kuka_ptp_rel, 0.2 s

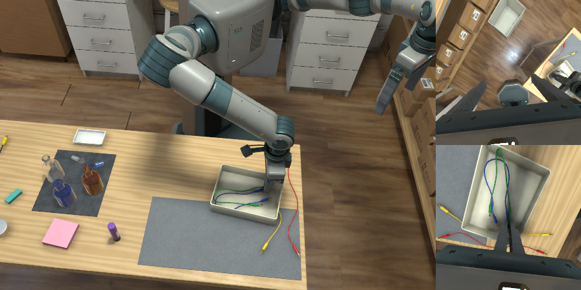R joints -44 143 30 107 120 -57 173, 577 -311 29, 0 0 -100, -76 65 0, 7. L joints 119 -7 -87 26 -76 115 -142, 698 -11 323, 0 0 -100, 0 -100 0, 128. Torso joints 562. Camera 938 -839 1041, -46 40 -80, 64 77 2

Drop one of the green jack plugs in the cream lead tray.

R: GRIP(0.0)
